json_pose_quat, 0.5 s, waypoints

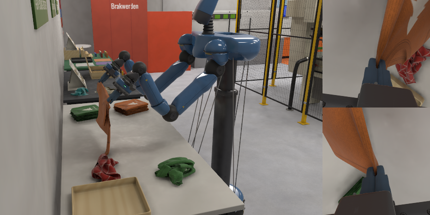R 691 -183 350, 72 -1 -69, 69 -1 72, 5. L 693 257 348, 72 0 -70, -70 0 -72, 4. Base. Camera 876 1766 800, -28 -91 -31, -96 29 0
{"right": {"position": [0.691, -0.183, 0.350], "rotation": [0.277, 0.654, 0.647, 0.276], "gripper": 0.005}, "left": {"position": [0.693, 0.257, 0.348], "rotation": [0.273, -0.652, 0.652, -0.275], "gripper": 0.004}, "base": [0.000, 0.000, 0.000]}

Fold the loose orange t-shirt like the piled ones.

{"right": {"position": [0.638, -0.183, 0.299], "rotation": [0.271, 0.656, 0.651, 0.268], "gripper": 0.007}, "left": {"position": [0.640, 0.257, 0.298], "rotation": [0.269, -0.654, 0.653, -0.271], "gripper": 0.000}}
